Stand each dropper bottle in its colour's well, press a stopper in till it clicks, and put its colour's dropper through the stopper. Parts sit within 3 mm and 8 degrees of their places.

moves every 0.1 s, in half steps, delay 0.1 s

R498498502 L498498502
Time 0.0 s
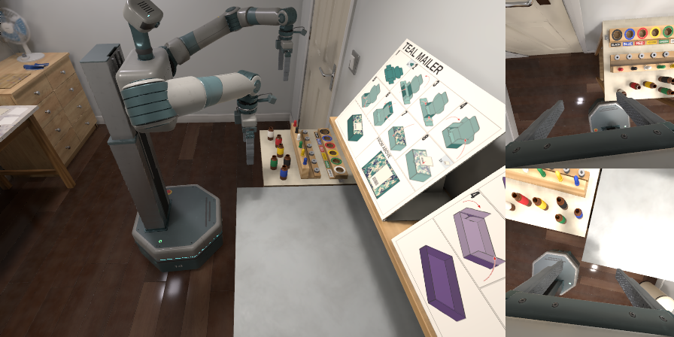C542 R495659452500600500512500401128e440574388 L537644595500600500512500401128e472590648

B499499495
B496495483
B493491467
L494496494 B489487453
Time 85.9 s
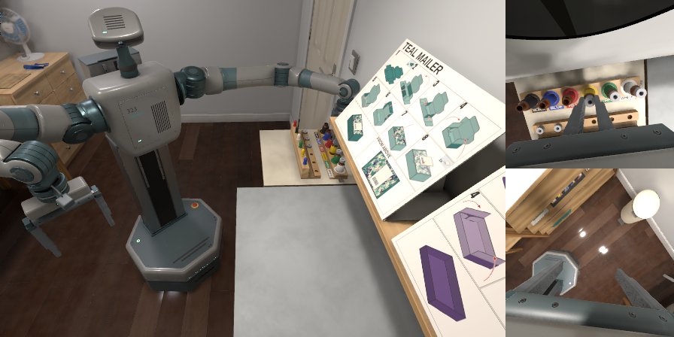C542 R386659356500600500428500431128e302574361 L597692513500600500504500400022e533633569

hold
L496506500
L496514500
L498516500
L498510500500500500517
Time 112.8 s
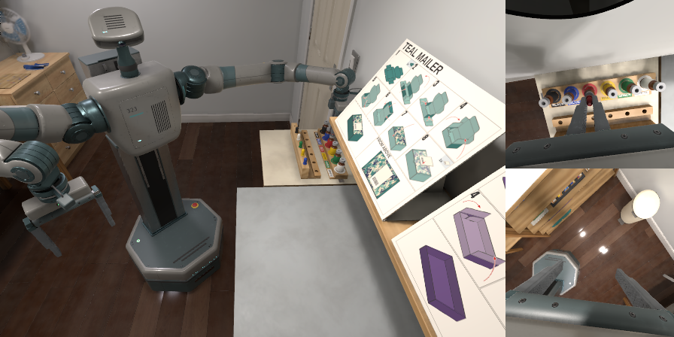C542 R386659356500600500428500431128e303574361 L596689529500600500504500400014e528633579

hold
hold
hold
L498500500500500500524
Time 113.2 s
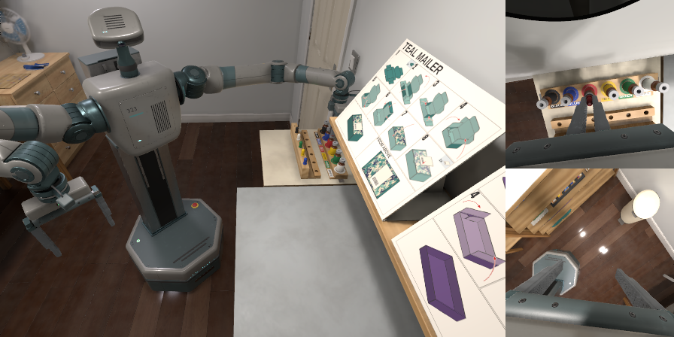C542 R386659356500600500428500431128e303574361 L596690528500600500504500400014e528633579

hold
hold
hold
L480498500
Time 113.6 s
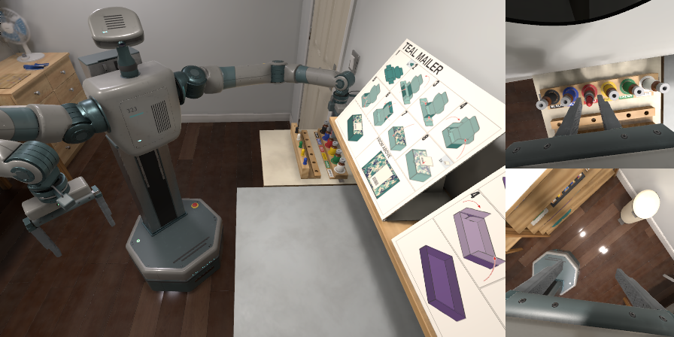C542 R386659356500600500428500431128e303574361 L596691528500600500504500400038e528633579

L450500501
L414502499
L386504497
L368506498
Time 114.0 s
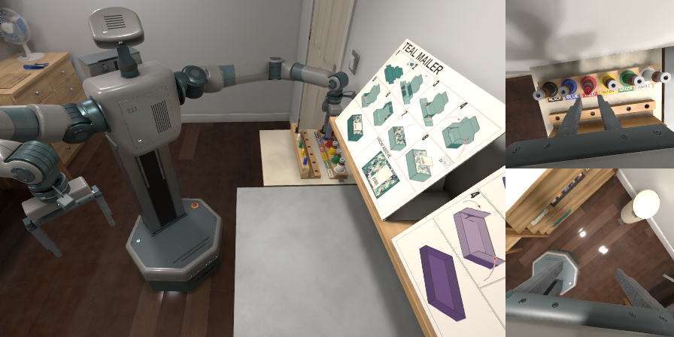C542 R386659356500600500428500431128e303574361 L584691528501600500504500400038e523630588

L362508496
L366510496
L378512495
L406514497
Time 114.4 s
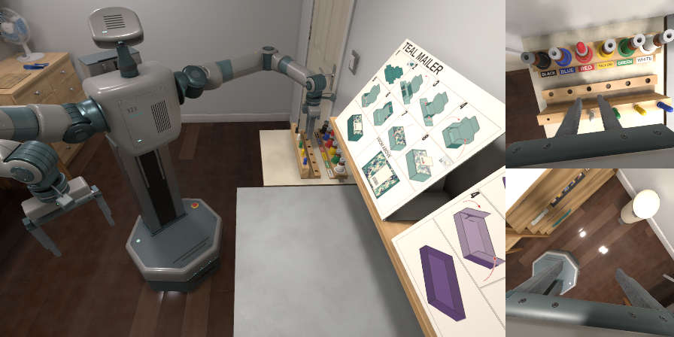C542 R386659356500600500428500431128e303574361 L561693527501600500504500400038e515621599

L444514499
L476510500
L492506500
hold
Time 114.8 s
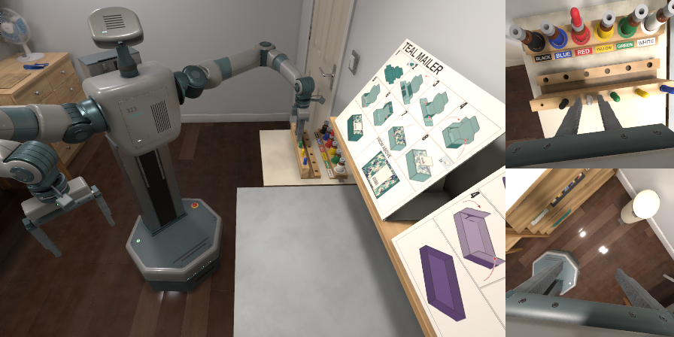C542 R386659356500600500428500431128e303574361 L555696527501600500504500400038e513619601

hold
hold
L498498500500500500474
hold
hold
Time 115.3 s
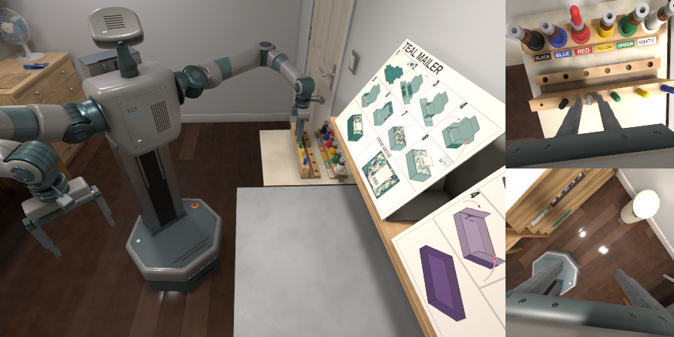C542 R386659356500600500428500431128e303574361 L554696527500600500504500400014e513619601

hold
L498484502
L498460502
L498434502
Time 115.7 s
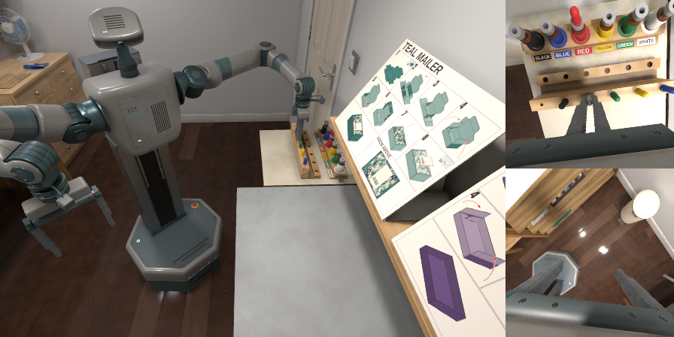C542 R386659356500600500428500431128e303574361 L554694527500600500504500400014e512619601

L498420500
L500422498
L504432494
L518446482
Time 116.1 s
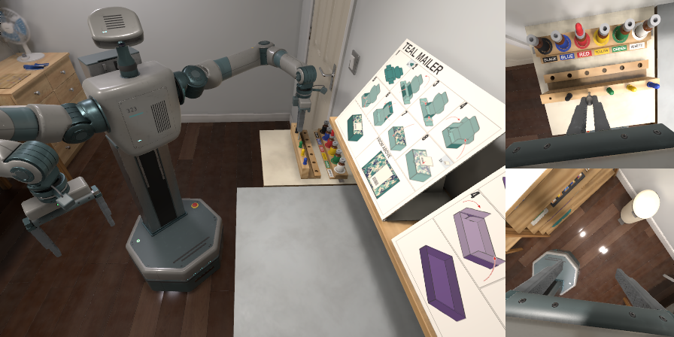C542 R386659356500600500428500431128e303574361 L555681527501600500504500400014e513619601

L534462464
L553474441
L569484425e571558405
L579488415
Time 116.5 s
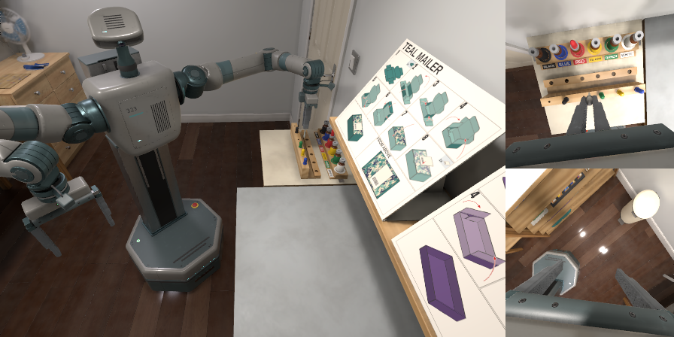C542 R386659356500600500428500431128e303574361 L563675518500600500504500400014e521627590

L587490409
L589492403
L591494401e558516365
L589494403e550492369
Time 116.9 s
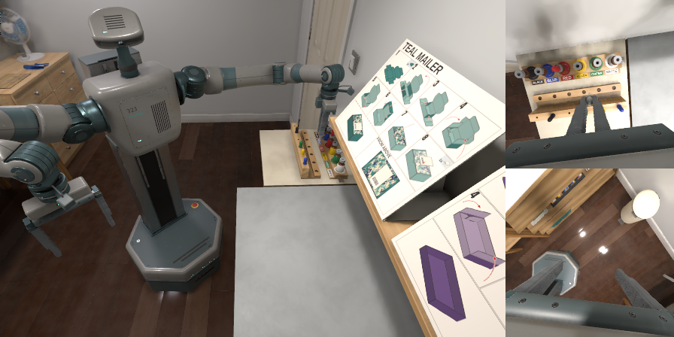C542 R386659356500600500428500431128e303574361 L579674502499600500504500400014e533634568

L587494409e541478378
L581494419e531480386
L569498429
L553502447
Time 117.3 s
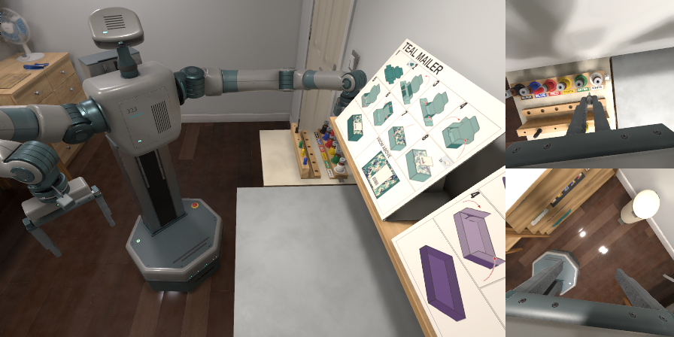C542 R386659356500600500428500431128e302574361 L593673486499600500504500400014e539630547

L532504468
L516504486
hold
hold
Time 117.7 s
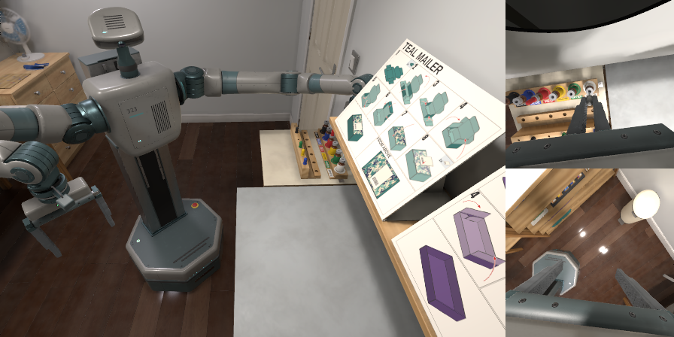C542 R386659356500600500428500431128e302574361 L598674482500600500504500400014e540630540

hold
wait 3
L500498502
hold
hold
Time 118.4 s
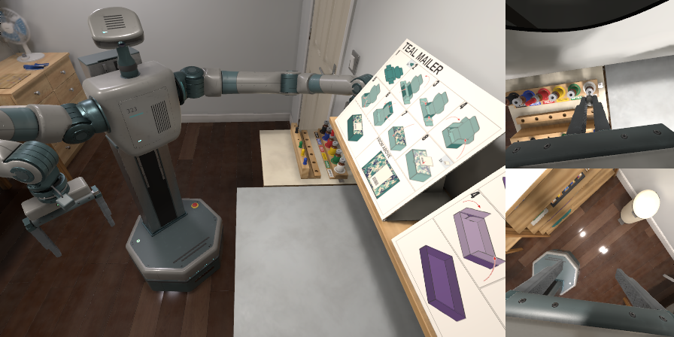C542 R386659356500600500428500431128e302574361 L598675482500600500504500400014e540630541

L498498502
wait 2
L496510500
L494524500
L494546500
